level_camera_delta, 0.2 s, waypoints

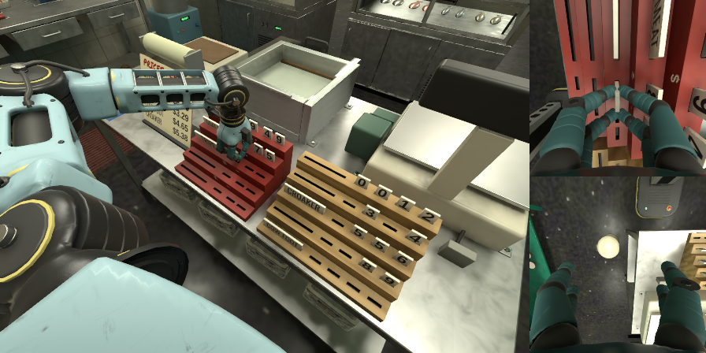R 533 259 -93, 0 100 0, -78 0 63, 112, tips 19 -66 131, 19 66 131, -19 66 131, -19 -66 131. L -83 477 488, -5 98 17, 63 -10 77, 0, tips 19 7 130, 19 -9 131, -19 -6 130, -19 5 130. Base. Head 39 50. Camera 599, 0 77 64, 100 0 0

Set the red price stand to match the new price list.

R500500500 L502507500499500500499t500488494i500520490m500516490r500484490 B500500500
